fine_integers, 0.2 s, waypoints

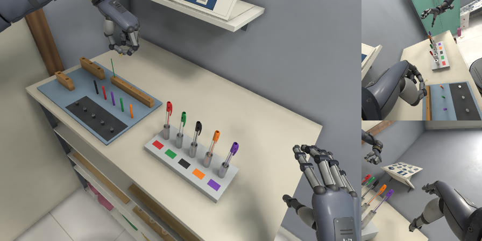R 542 -253 180, 68 60 -42, 31 29 91, 96, tips 15 -12 123, 21 106 124, 4 106 125, -13 107 122, -28 104 102. L 564 259 227, -11 -5 -99, -36 93 -1, 0, tips 18 -38 106, 19 -52 107, 6 -43 68, -10 -42 61, -22 -40 55. Base. Camera 214 -182 553, 58 38 -72, 61 -79 8
54211,-25319,18049,9462,21295,13519,9600,1497,-1207,12305,2110,10569,12422,395,10636,12531,-1254,10674,12161,-2816,10439,10221,56352,25851,22720,5470,-29742,462,0,1825,-3768,10609,1917,-5212,10710,619,-4336,6845,-1010,-4152,6085,-2179,-4015,5533,0,0,0

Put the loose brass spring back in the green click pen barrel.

54199,-25343,18089,9541,21433,13393,9600,1492,-1200,12307,2112,10562,12425,393,10631,12533,-1256,10666,12164,-2816,10434,10224,56184,22378,22791,818,-30203,200,42,1830,-3933,10561,1917,-5012,10610,611,-4339,6839,-1016,-4164,6061,-2150,-4019,5540,-17,6,1
